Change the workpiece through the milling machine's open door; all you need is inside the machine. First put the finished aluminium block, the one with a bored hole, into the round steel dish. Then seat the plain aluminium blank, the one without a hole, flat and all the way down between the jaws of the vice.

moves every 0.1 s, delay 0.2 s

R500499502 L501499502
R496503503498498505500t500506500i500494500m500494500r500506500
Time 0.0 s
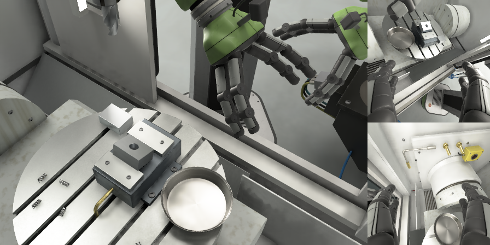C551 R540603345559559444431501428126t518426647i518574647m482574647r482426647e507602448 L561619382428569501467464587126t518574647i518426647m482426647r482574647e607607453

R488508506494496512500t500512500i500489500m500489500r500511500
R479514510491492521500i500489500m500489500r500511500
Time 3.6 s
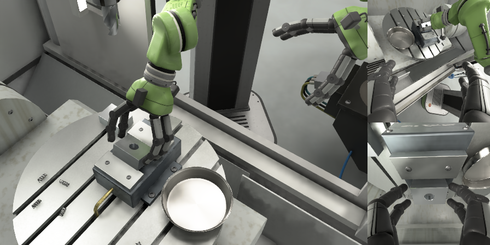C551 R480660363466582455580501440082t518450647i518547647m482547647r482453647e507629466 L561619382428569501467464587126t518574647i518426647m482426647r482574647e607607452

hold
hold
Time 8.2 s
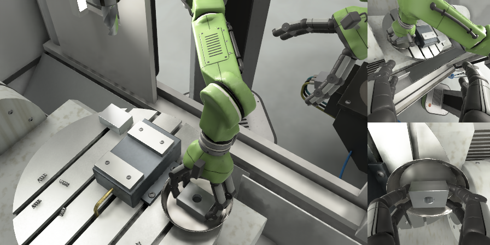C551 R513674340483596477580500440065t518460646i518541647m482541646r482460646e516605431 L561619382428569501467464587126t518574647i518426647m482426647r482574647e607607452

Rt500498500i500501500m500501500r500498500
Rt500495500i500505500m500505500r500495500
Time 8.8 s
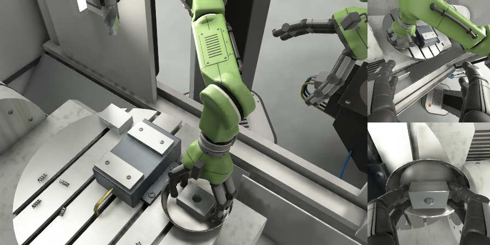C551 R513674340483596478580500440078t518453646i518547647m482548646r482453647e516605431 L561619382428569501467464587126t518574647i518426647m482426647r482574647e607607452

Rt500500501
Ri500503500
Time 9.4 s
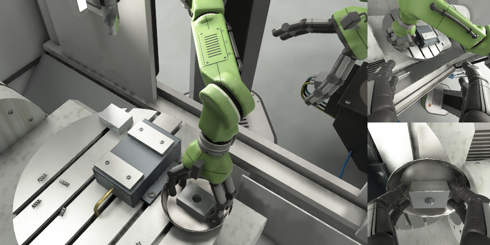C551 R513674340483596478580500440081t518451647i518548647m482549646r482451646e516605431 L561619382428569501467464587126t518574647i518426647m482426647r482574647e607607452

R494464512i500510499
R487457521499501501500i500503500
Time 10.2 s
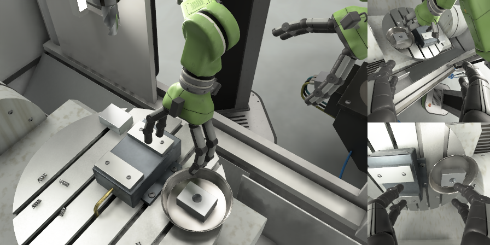C551 R500651358476593472577501436098t518443647i518557646m482557646r482444647e513614448 L561619382428569501467464587126t518574647i518426647m482426647r482574647e607607452

R466501548495507508500
R466503549495507508500
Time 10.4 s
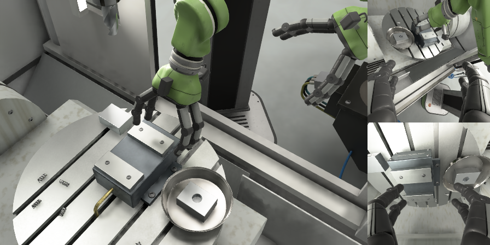C551 R493650368470590469574502433098t518443647i518557646m482557646r482444647e511621456 L561619382428569501467464587126t518574647i518426647m482426647r482574647e607607452

R465505548495506508500
R464509546495506507500
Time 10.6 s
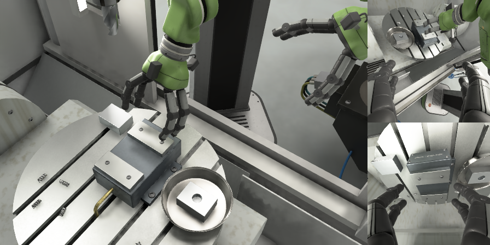C551 R486650377464587467571503430098t518443647i518557646m482557646r482444647e510625466 L561619382428569501467464587126t518574647i518426647m482426647r482574647e607607452

R464516543495506507500
R466521537495505506500
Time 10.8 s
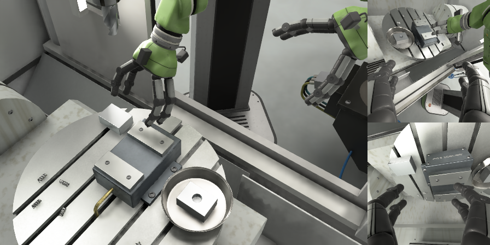C551 R479651387459584465568503427098t518443647i518557646m482557646r482444647e509630477 L561619382428569501467464587126t518574647i518426647m482426647r482574647e607607452

R475523524497504505500
R484521511
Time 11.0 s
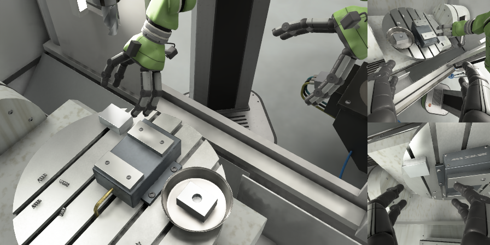C551 R471655395454581464565503424098t518443647i518557646m482557646r482444647e508633486 L561619382428569501467464587126t518574647i518426647m482426647r482574647e607607452

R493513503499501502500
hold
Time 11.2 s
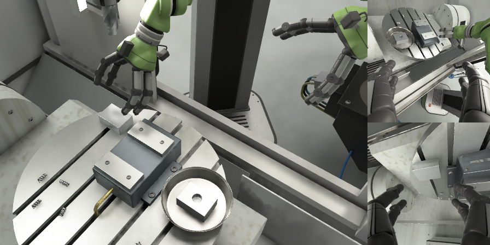C551 R466660400451579463563504423098t518443647i518557646m482557646r482444647e509636494 L561619382428569501467464587126t518574647i518426647m482426647r482574647e607607452

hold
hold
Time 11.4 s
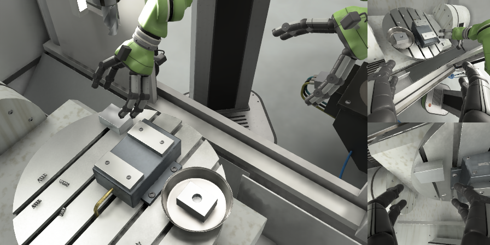C551 R465662399450578463563504423098t518443647i518557646m482557646r482444647e509637495 L561619382428569501467464587126t518574647i518426647m482426647r482574647e607607452

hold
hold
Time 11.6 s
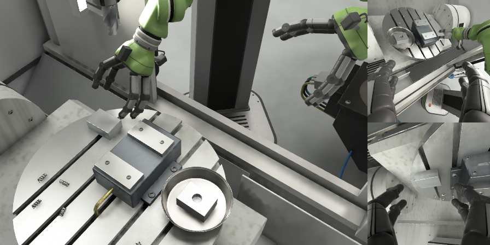C551 R465662399450578463563504423098t518443647i518557646m482557646r482444647e509637495 L561619382428569501467464587126t518574647i518426647m482426647r482574647e607607452

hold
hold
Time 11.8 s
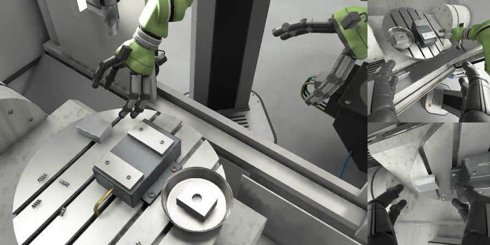C551 R465661400450578463563504423098t518443647i518557646m482557646r482444647e509637495 L561619382428569501467464587126t518574647i518426647m482426647r482574647e607607452

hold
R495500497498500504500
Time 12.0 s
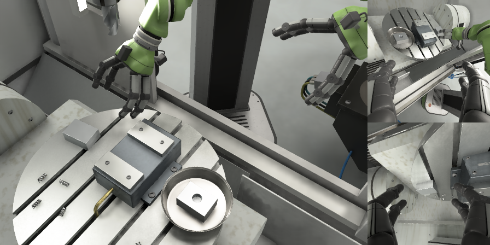C551 R465661400450578463563504423098t518443647i518557646m482557646r482444647e509637495 L561619382428569501467464587126t518574647i518426647m482426647r482574647e607607452

R490500493496500508500
R485501488495500511500
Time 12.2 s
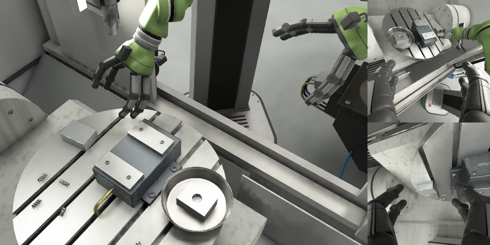C551 R465662399450578463563504423098t518443647i518557646m482557646r482444647e509637495 L561619382428569501467464587126t518574647i518426647m482426647r482574647e607607452

R482501486494500513500
R481501485493500514500
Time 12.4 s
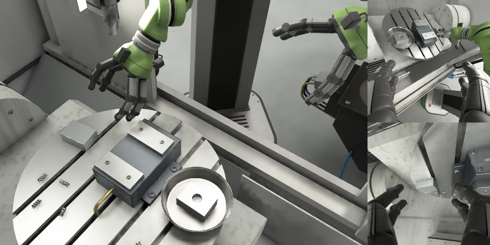C551 R462662397445573460563506422098t518443647i518557646m482557646r482443647e509638495 L561619382428569501467464587126t518574647i518426647m482426647r482574647e607607452

R481501485493499514500
R484500487494499513500
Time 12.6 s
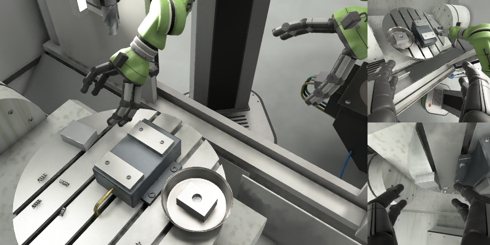C551 R458662394438566458562508422098t518443647i518557646m482557646r482444647e509639494 L561619382428569501467464587126t518574647i518426647m482426647r482574647e607607452

R487500491495499510500
R493499495496500506500
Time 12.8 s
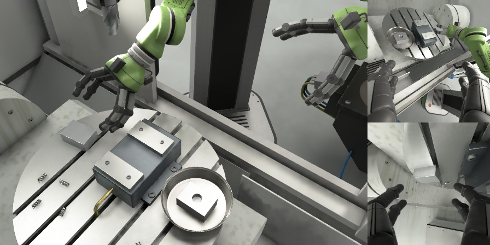C551 R454662390432558455562511422098t518443647i518557646m482557646r482444647e509640494 L561619382428569501467464587126t518574647i518426647m482426647r482574647e607607452

hold
hold
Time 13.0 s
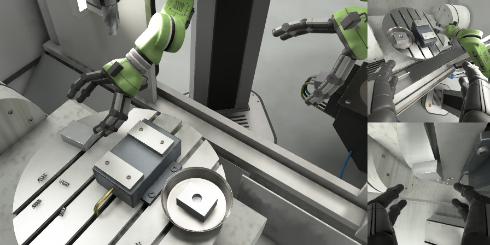C551 R451662388429553453561512422098t518443647i518557646m482557646r482444647e508640493 L561619382428569501467464587126t518574647i518426647m482426647r482574647e607607452

hold
Rt500495499i500505500m500505500r500494500
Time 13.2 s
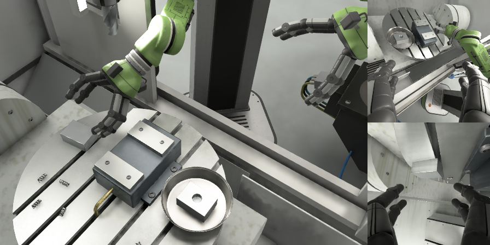C551 R451662388428551452561512422098t518443647i518557646m482557646r482444647e508641493 L561619382428569501467464587126t518574647i518426647m482426647r482574647e607607452

Rt500492499i500507500m500508500r500492500
Rt500493500
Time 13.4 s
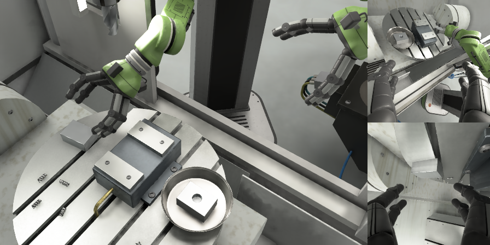C551 R451662388428551452561512422098t518443647i518557646m482557646r482443647e508641493 L561619382428569501467464587126t518574647i518426647m482426647r482574647e607607452

Ri500504500
hold
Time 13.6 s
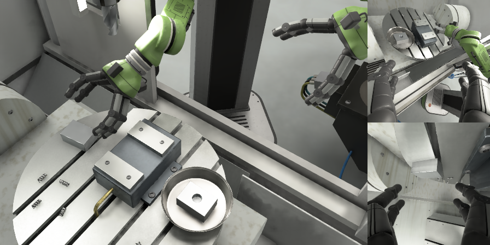C551 R451662388428551452561512422108t518438646i518562646m482562647r482438647e508641494 L561619382428569501467464587126t518574647i518426647m482426647r482574647e607607452

hold
hold
